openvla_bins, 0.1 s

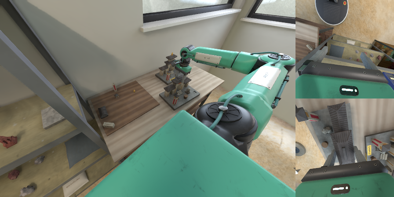R 250 -155 776, 0 66 75, -55 -63 55, 58. L -383 219 148, 0 67 74, -75 49 -44, 110. Base. Head -41 48. Camera 1478, 0 -67 -75

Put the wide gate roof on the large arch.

128 129 129 128 127 127 110 128 128 128 128 128 128 255 128 128 128 128 128
